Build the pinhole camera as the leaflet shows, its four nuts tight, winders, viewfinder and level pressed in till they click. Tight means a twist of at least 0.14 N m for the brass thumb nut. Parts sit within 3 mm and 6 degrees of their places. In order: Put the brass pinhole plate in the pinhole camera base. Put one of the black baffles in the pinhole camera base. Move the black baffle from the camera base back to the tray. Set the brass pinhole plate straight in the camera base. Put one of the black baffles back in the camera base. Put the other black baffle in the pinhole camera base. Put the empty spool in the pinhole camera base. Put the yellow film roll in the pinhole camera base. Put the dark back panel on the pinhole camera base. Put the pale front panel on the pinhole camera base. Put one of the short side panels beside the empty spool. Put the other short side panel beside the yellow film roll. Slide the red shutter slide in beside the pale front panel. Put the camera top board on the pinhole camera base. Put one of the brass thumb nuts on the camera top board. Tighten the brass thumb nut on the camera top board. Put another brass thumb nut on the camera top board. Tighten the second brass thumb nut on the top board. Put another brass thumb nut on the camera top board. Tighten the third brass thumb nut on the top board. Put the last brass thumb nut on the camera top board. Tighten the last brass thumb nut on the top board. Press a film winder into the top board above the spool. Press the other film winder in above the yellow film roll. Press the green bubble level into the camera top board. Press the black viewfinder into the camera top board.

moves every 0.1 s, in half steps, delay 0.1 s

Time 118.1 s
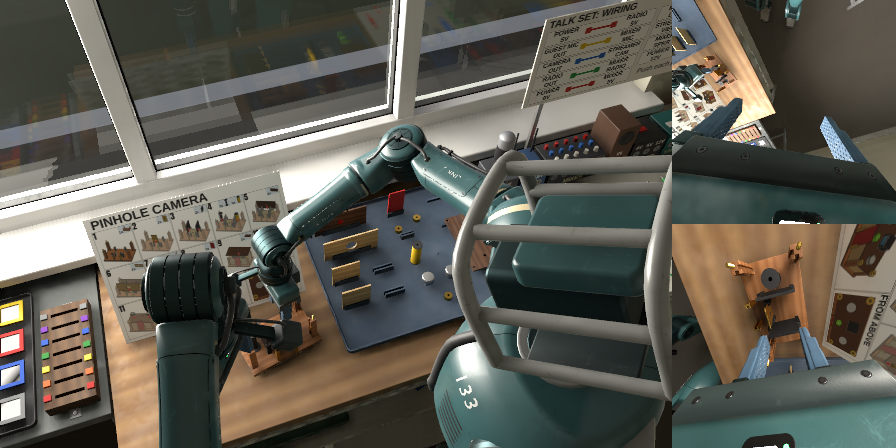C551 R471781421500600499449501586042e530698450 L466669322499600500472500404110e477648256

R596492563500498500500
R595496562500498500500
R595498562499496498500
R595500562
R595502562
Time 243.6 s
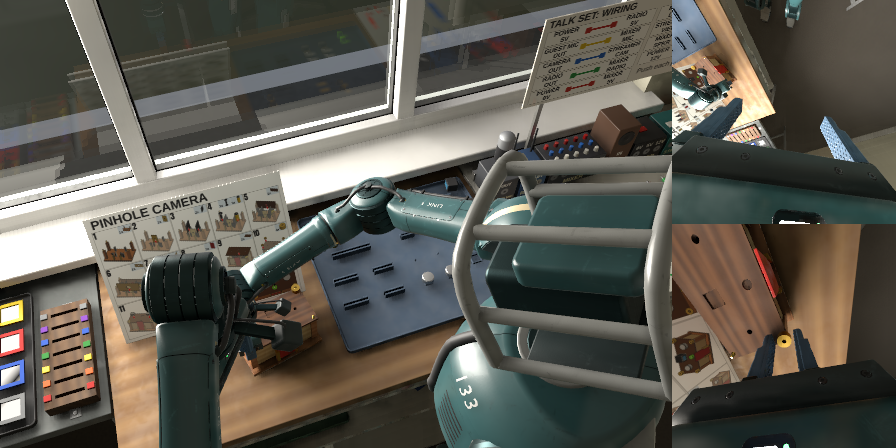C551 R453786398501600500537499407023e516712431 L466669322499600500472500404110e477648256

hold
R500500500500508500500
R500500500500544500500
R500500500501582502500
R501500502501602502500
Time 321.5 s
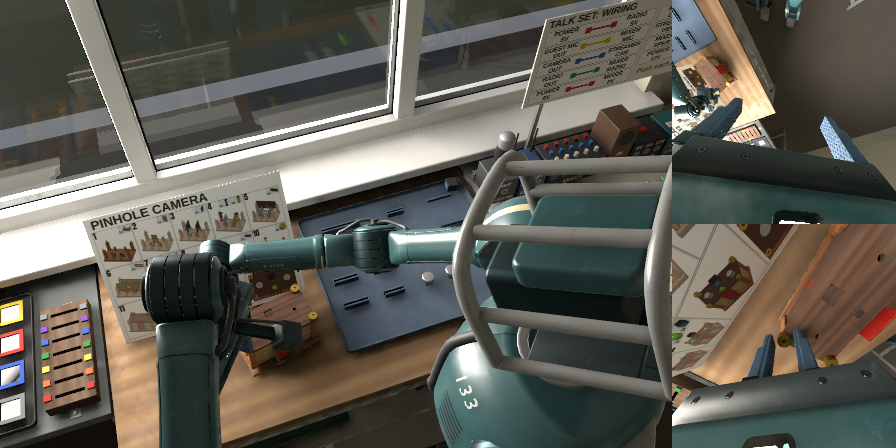C551 R442786415501600500598499480027e516726417 L466669322499600500472500404110e477648256

R500500500498390501500
R500500500497390499500
R500500500500392500500
R498500501500390500500
R500500500500390500500
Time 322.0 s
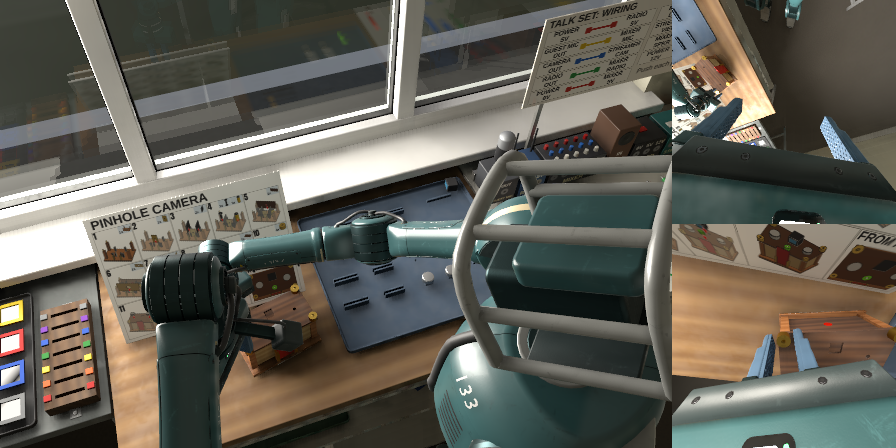C551 R442786415501600499569500573027e516723421 L466669322499600500472500404110e477648256

R500500500500390500500
R500500500500390500500
R500498500500390500500
R500500500500390500500
R500500500498390501500e498496505
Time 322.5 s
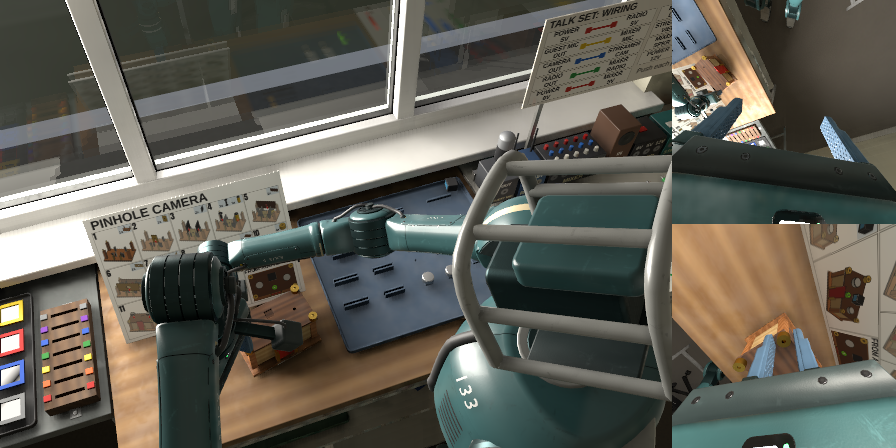C551 R442786415501600500474500596027e515720423 L466669322499600500472500404110e477648256

R500500500497390499500
R500500500499392498500
R500500500500390500500
R500500500500392500500
R500498500500390500500
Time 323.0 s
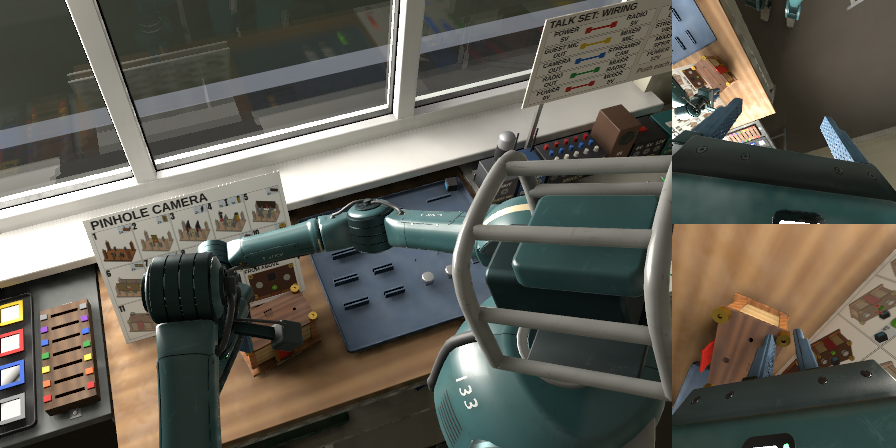C551 R442786415502600499404502529027e515718424 L466669322499600500472500404110e477648256

R500498500500390500500
R500500500498390501500e501500502
R500500500500396500500
R502502499500424500500
R500500500500456500500
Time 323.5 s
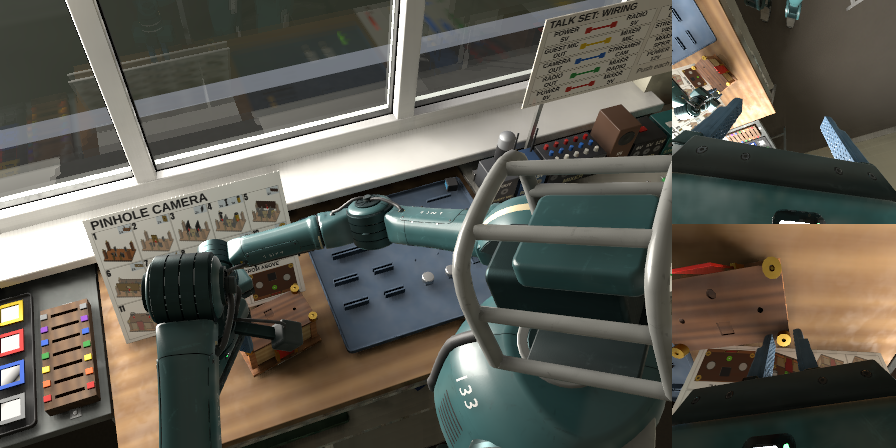C551 R442786415501600499424501435027e514716425 L466669322499600500472500404110e477648256

R501500502500482500500
R500500500500494500500
hold
R500500500499500498473
hold
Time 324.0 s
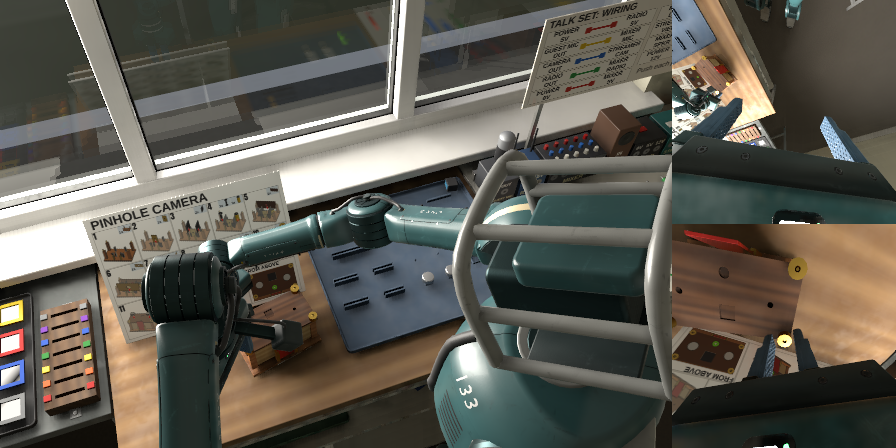C551 R443786415501600499439500421027e514716425 L466669322499600500472500404110e477648256

hold
hold
R500500500500508500500
R500500500500544500500
R500500500500584500500
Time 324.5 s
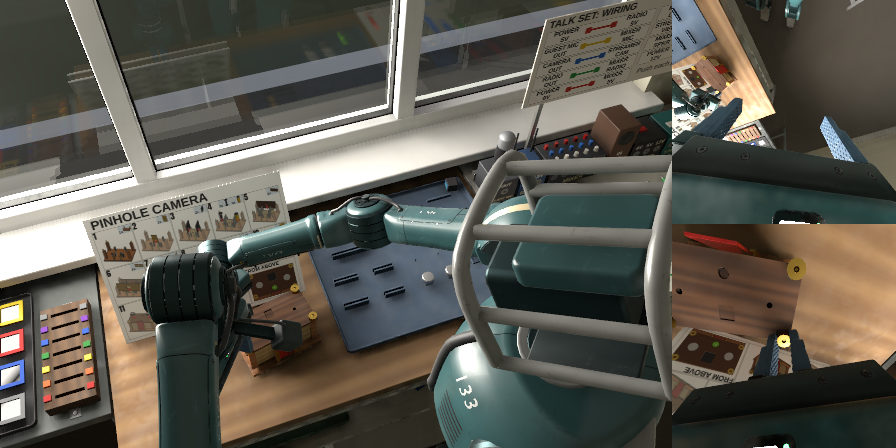C551 R442786415502600499437500422017e514716425 L466669322499600500472500404110e477648256

R500500500502602499500
R500500500502604499500
R500500500500606500500
R500500500500606500500
R500500500502606499500
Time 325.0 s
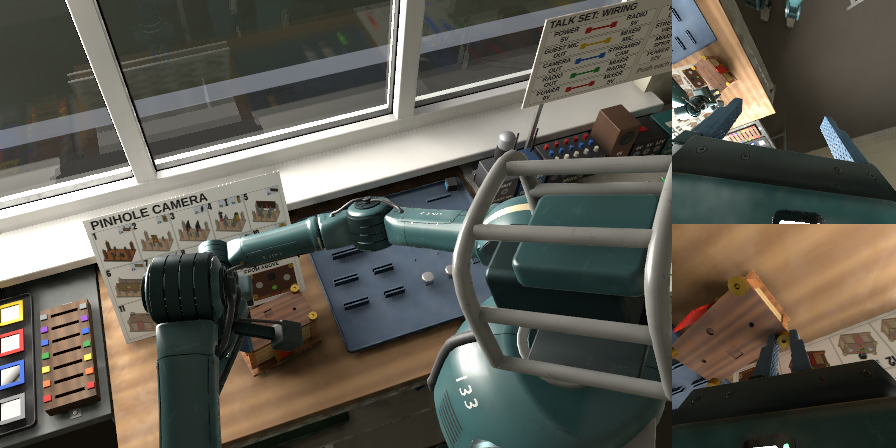C551 R442786415502600499400502498017e514717424 L466669322499600500472500404110e477648256

R500500500502606499500e504512494
R500500500500606500500
R500500500500606500500
R500500500500606500500
R500500500502606499500
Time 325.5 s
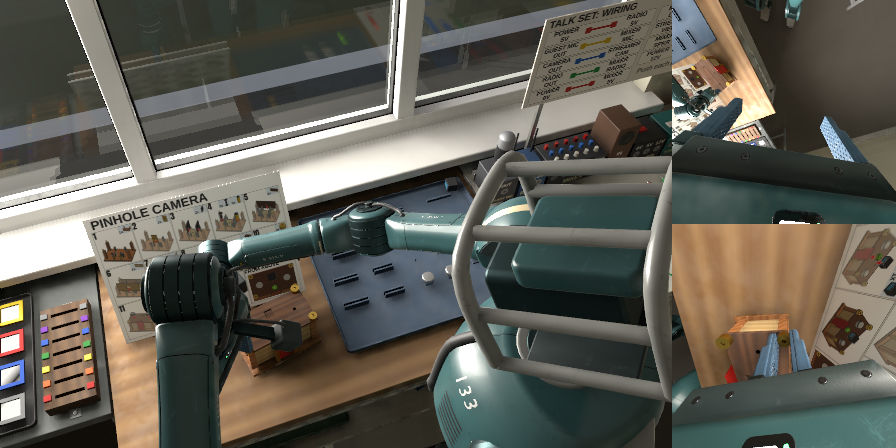C551 R442786415502600499443502582017e515719423 L466669322499600500472500404110e477648256

R500500500502606499500
R500500500500606500500
R500500500501606502500e506514493
R500500500502606499500
R500500500500606500500
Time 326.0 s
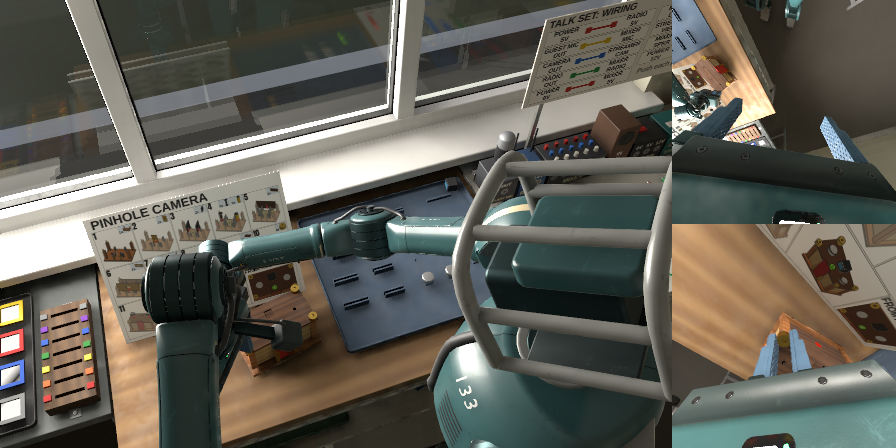C551 R442786415501600499536500593017e516722421 L466669322499600500472500404110e477648256

R500500500500604500500
R500498500502606499500
R500498500502606499500
R500498500500606500500
R500498500500604500500
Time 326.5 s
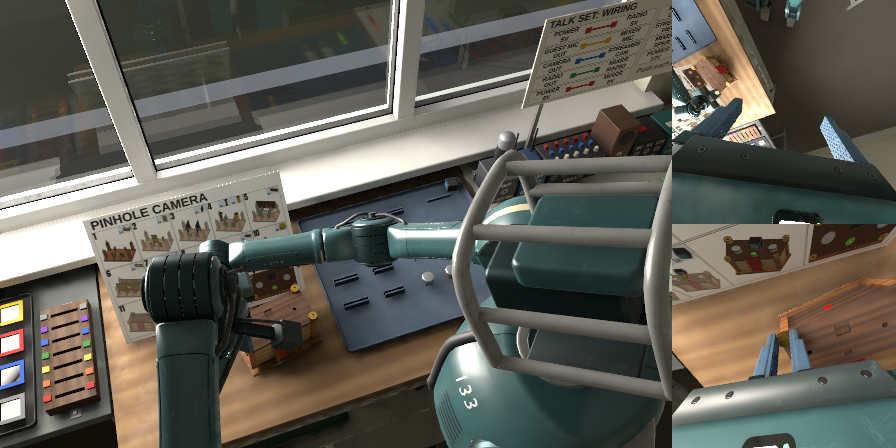C551 R442786415502600499598499521017e516724419 L466669322499600500472500404110e477648256

R500498500500606500500e502514486
R500498500500606500500
R500498500500606500500
R499498498502606499500
R499498498502606499500
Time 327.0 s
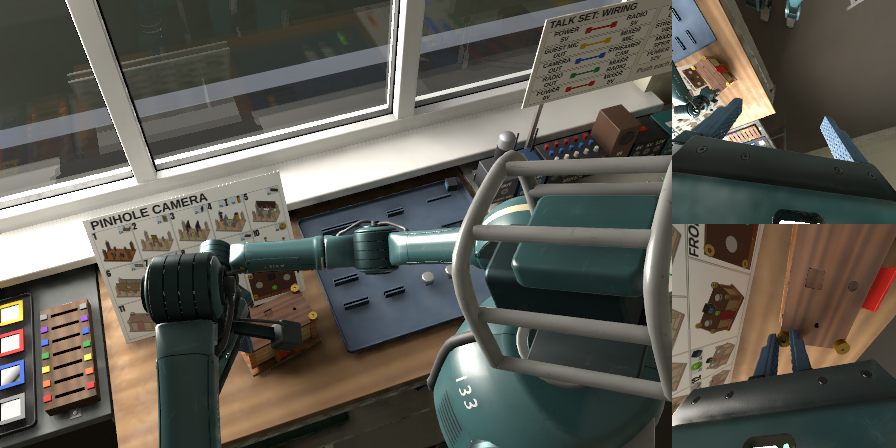C551 R442786415501600499573498431017e516727417 L466669322499600500472500404110e477648256

R501498497500598500500
R502498499500562500500e503510488
hold
R500498500500504500500
hold
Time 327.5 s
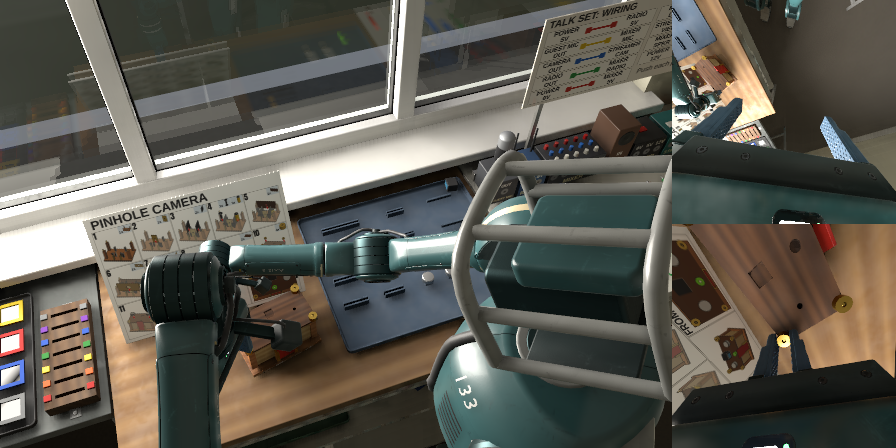C551 R442786415502600499514499401017e516728413 L466669322499600500472500404110e477648256

hold
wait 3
R501496502
hold
R500496500
hold
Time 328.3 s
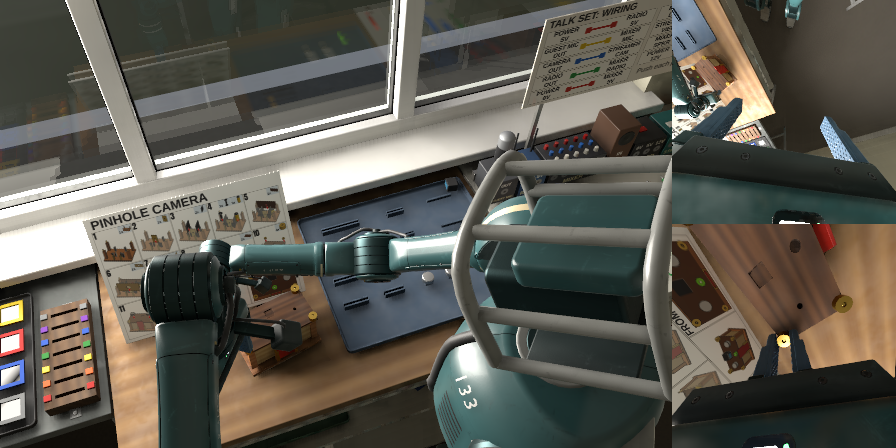C551 R442786415502600499514499401017e516728414 L466669322499600500472500404110e477648256

hold
R500496500500486500515
R500496500500468500510
R500496500500436500500
R502502499500406500500
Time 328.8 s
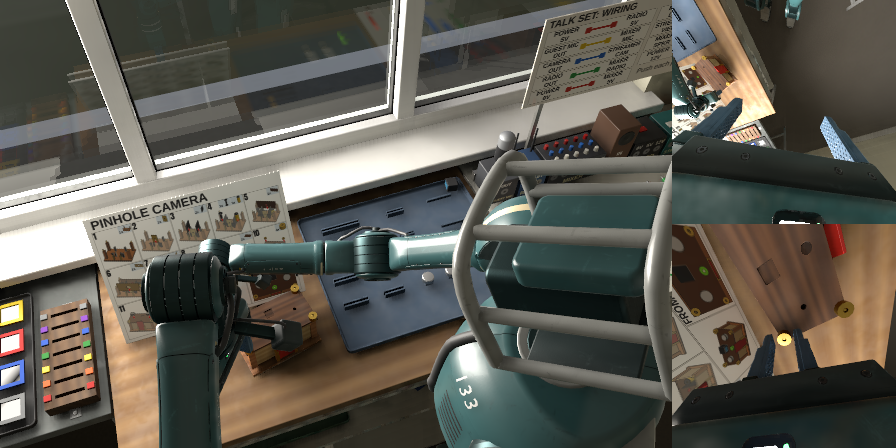C551 R442785415501600499530499405027e516728414 L466669322499600500472500404110e477648256

R500502500500392500500
R500502500500390500500e499484521
R500500500499390498500
R501500502499390498500
R500500500498390501500
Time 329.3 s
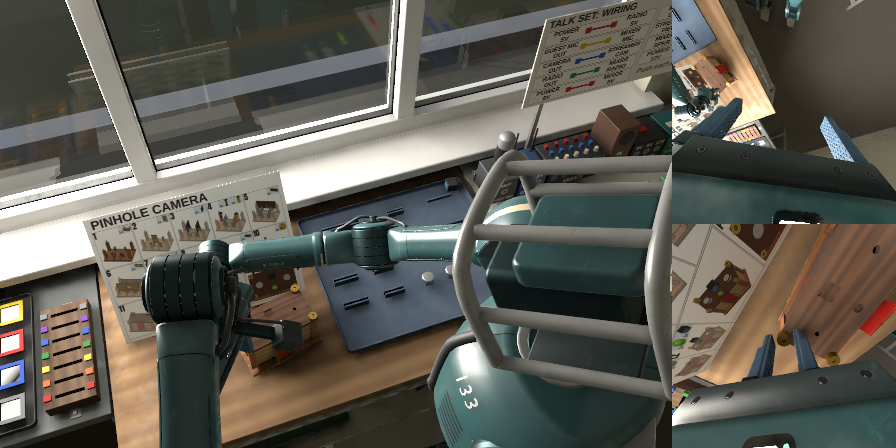C551 R442786415502600500596498474027e516725418 L466669322499600500472500404110e477648256

R500500500498390501500
R500500500500390500500
R498500501500390500500
R500500500500390500500
R500500500500390500500
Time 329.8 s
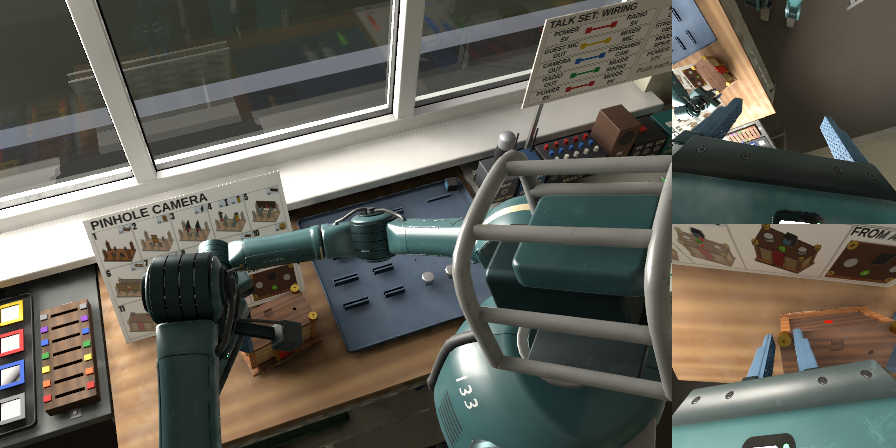C551 R442786415502600500573499568027e515722421 L466669322499600500472500404110e477648256

R500500500500388500500
R500500500500388500500e500496504
R500500500499390498500
R500500500499390498500
R500498500498390501500
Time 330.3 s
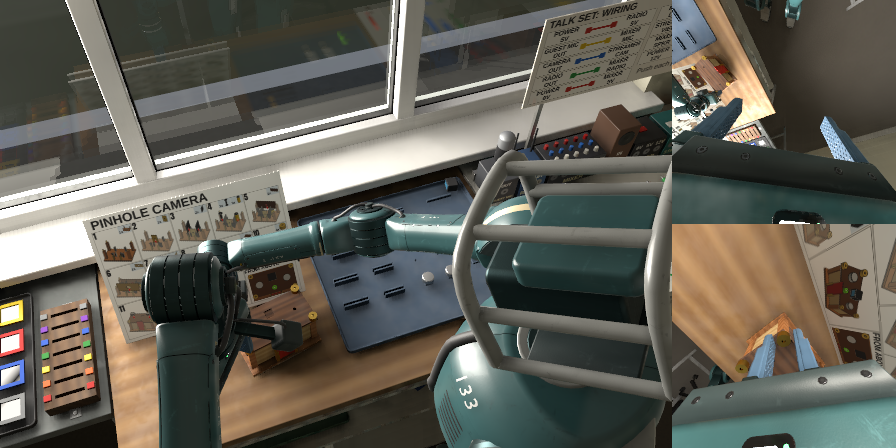C551 R442786415502600500480501598027e515720423 L466669322499600500472500404110e477648256

R500500500498390501500
R500500500500390500500
R500500500500390500500
R500498500500390500500
R500500500500394500500
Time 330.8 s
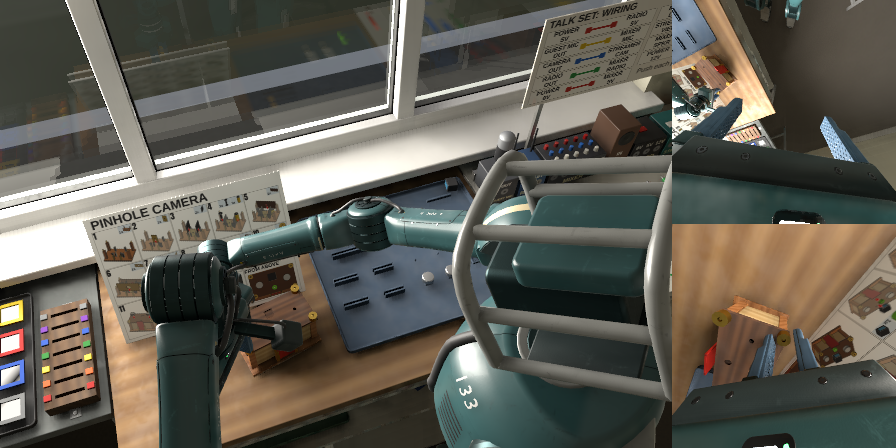C551 R442786415501600500406501534027e515717424 L466669322499600500472500404110e477648256

R500500500499424498500e501500497
R500500500499458498500
R502500499500482500500
R500500500
hold
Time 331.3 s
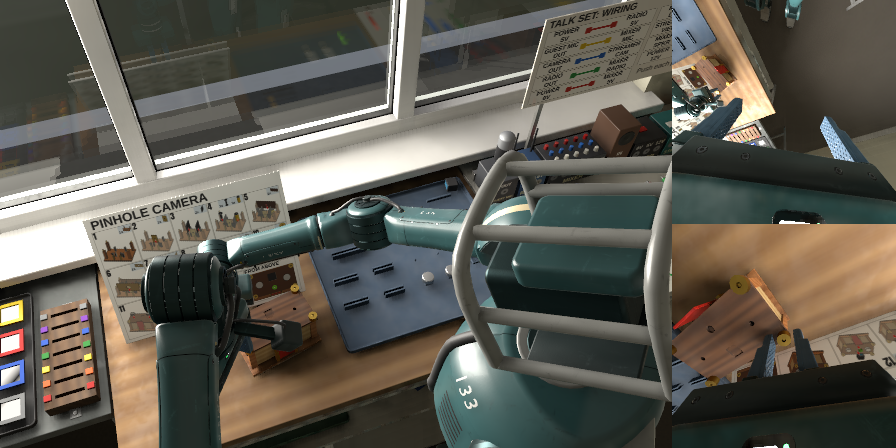C551 R442786415501600500401501486027e514716425 L466669322499600500472500404110e477648256

R500500500500500500473
R500500500
hold
hold
R500500500500508500500
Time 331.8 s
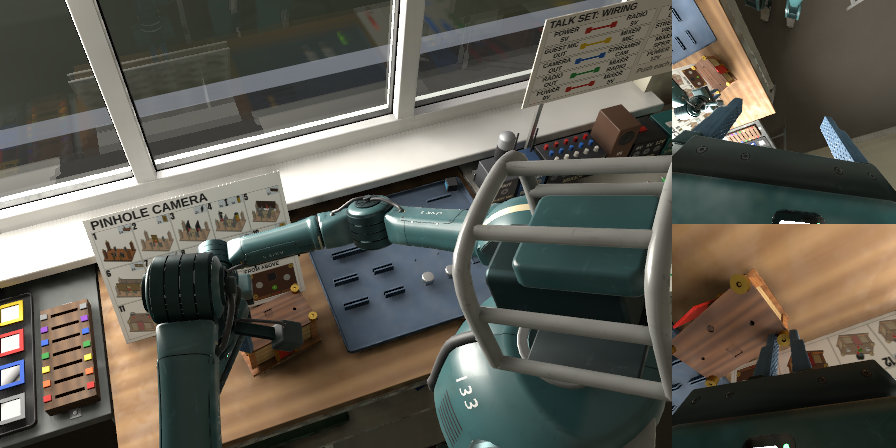C551 R442786415501600500401501485017e514716425 L466669322499600500472500404110e477648256

R500500500500544500500
R500500500500582500500
R500500500500600500500
R500500500500606500500
R500500500500606500500
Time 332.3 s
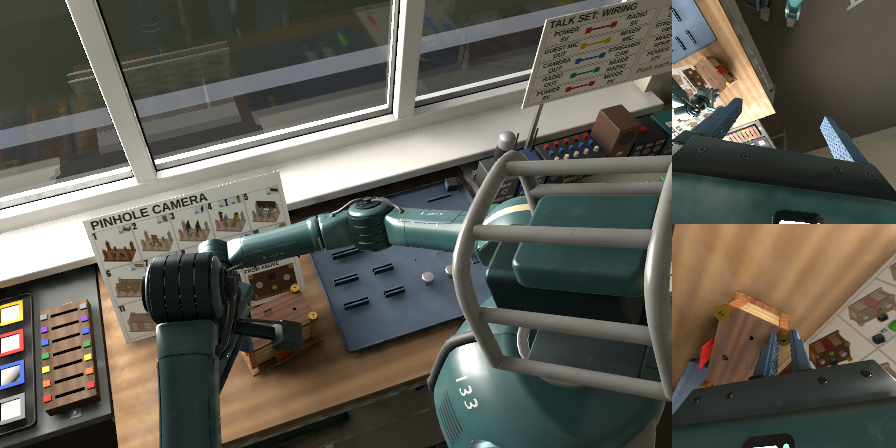C551 R442786415502600500410502544017e515717424 L466669322499600500472500404110e477648256

R500500500500606500500
R498500501500608500500
R498500501500606500500
R498500501500606500500
R498500501500606500500e503514492
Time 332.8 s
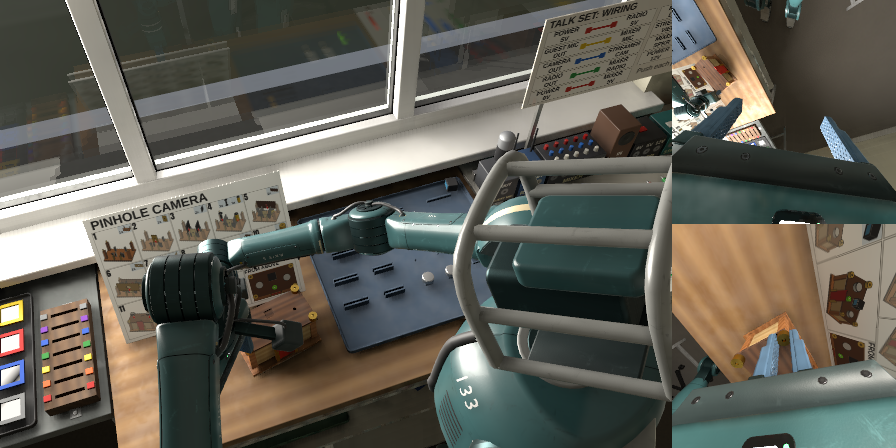C551 R442786415502600499487501599017e515719423 L466669322499600500472500404110e477648256

R498500501502606499500
R498500501503602501500
R498500501501578502500
R498500501500550500500
R498500501500536500500
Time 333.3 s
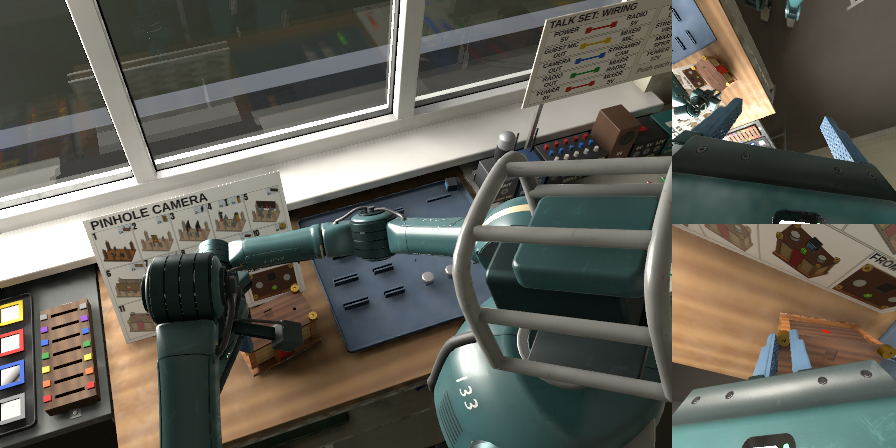C551 R442786415502600499565500576017e515721422 L466669322499600500472500404110e477648256

R498500501500534500500
R498500501500534500500
R498500501501534502500
R498500501501526502500
R500500500500518500500
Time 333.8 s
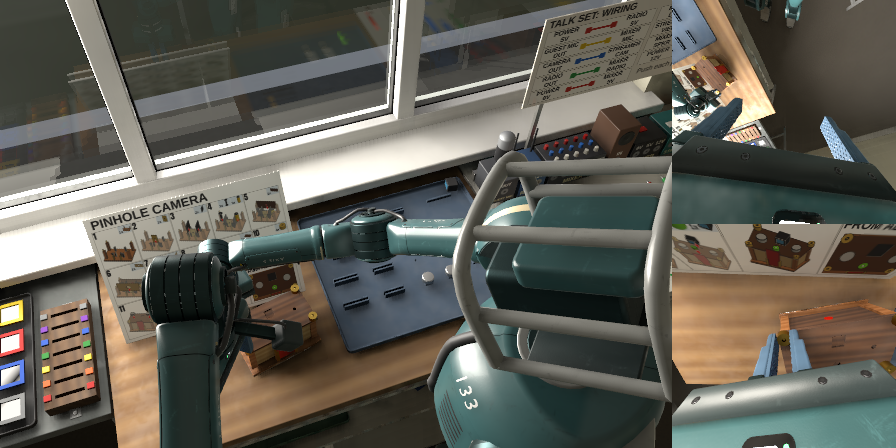C551 R442786415501600499585499553017e516722421 L466669322499600500472500404110e477648256

R500500500500514500500
R500500500500512500500
R500500500500512500500
R500500500500512500500
R500500500500512500500
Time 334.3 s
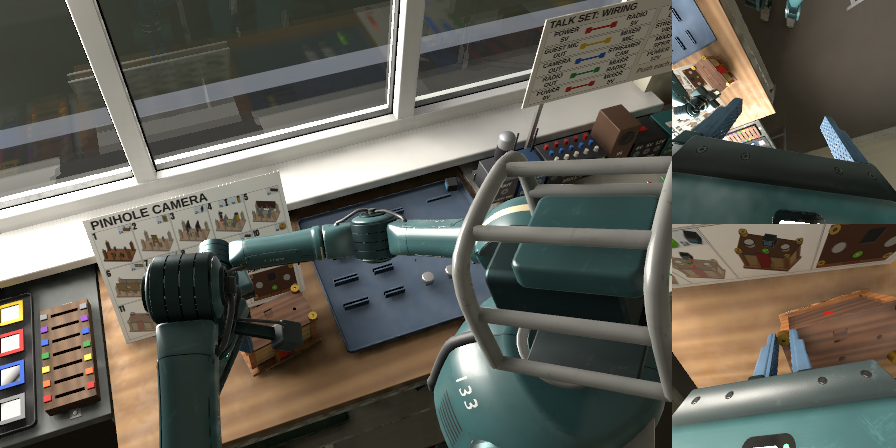C551 R442786415501600499590499543017e516722421 L466669322499600500472500404110e477648256

R500500500500512500500
R500500500500514500500
R500500500500498500500
R500500500500492500500
hold
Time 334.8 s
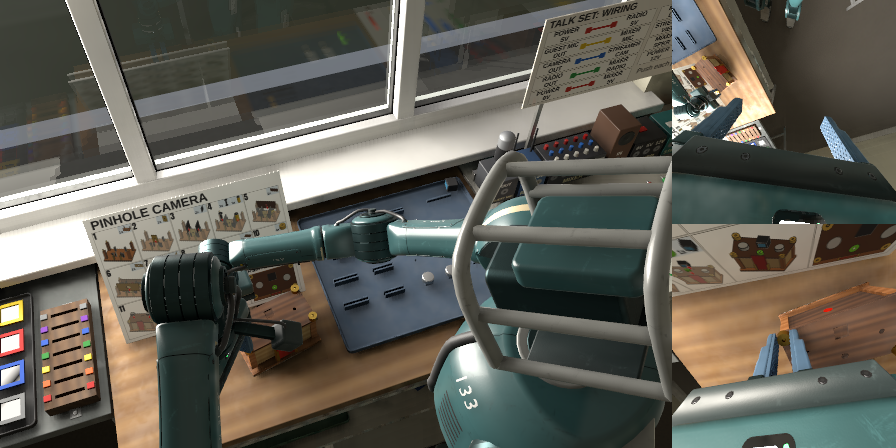C551 R442786415501600499592499539017e516723421 L466669322499600500472500404110e477648256

hold
hold
R500500500500500500514
R500500500500500500510
hold
hold
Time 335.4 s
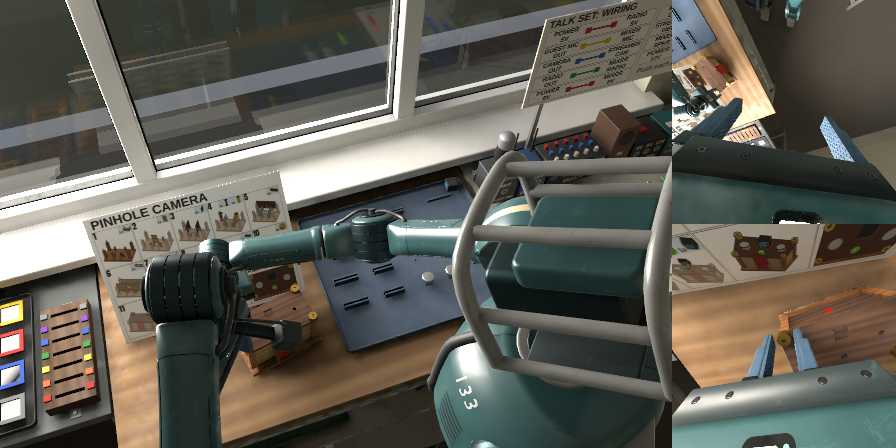C551 R442786415501600499592499539027e516722421 L466669322499600500472500404110e477649256

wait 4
R500502500
hold
hold
hold
R504482500
R512468503500498500514
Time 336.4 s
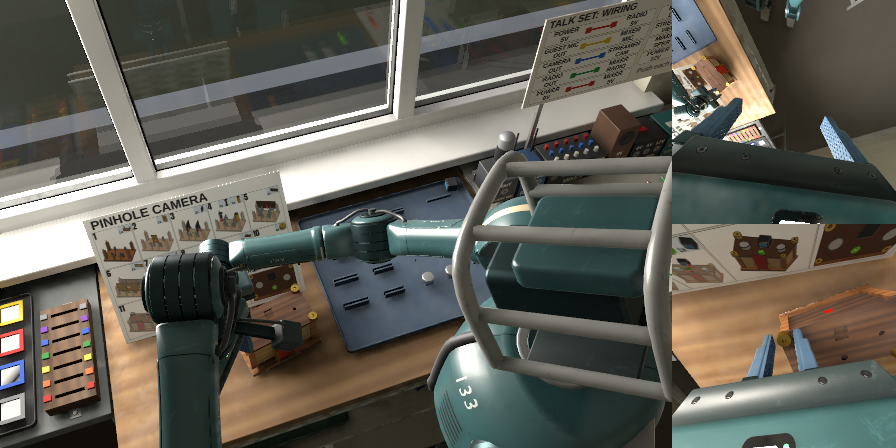C551 R442786415501600499592499539027e516723421 L466669322499600500472500404110e477649256

R540470514
R569484525500498500500
R590494531500496500500
R598500534499494498500
R601504537
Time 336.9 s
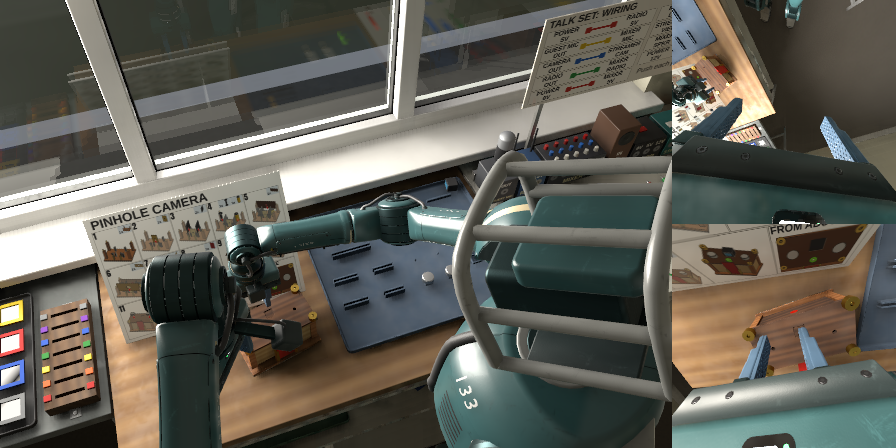C551 R458780420501600500591500542041e528726434 L466669322499600500472500404110e477649256

R601506537498496501500
R603508536498494501500
R603510536
R599510533499496498500
R600512535499496498500
